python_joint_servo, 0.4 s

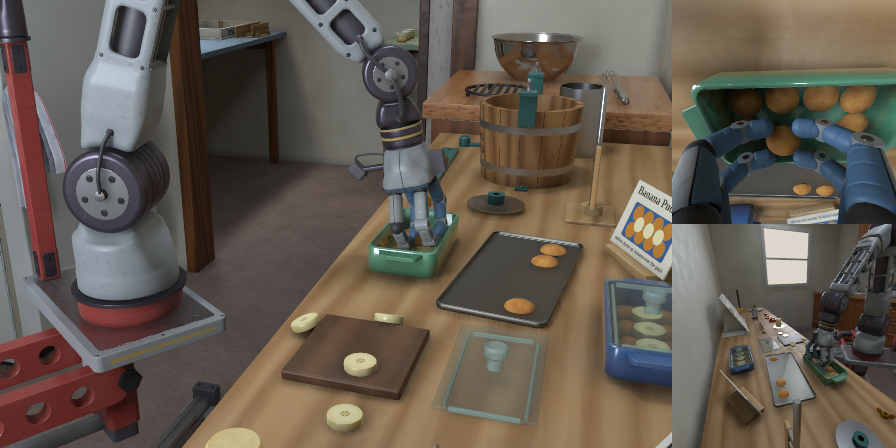R joints 43 10 127 -6 30 -71, 646 -321 27, 13 -19 -97, 84 55 0, 18, tips 18 -18 130, 18 16 130, -18 17 131, -18 -18 131. Torso joints 226. Base. Camera -67 -1044 422, 57 75 -34, 79 -61 -1
arm.servo_j([0.748, 0.176, 2.210, -0.103, 0.529, -1.242])
arm.gripper.move(0.018)
arm.move_thumb(0.018, -0.018, 0.130)
arm.move_index(0.018, 0.016, 0.130)
arm.move_middle(-0.018, 0.017, 0.131)
arm.move_ring(-0.018, -0.018, 0.131)
torso.move(0.226)
base.move(0.000, 0.000, 0.000)

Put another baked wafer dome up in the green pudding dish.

arm.servo_j([0.749, 0.211, 2.227, -0.114, 0.478, -1.231])
arm.gripper.move(0.016)
arm.move_index(0.018, 0.015, 0.130)
arm.move_middle(-0.018, 0.015, 0.130)
arm.move_ring(-0.018, -0.015, 0.130)
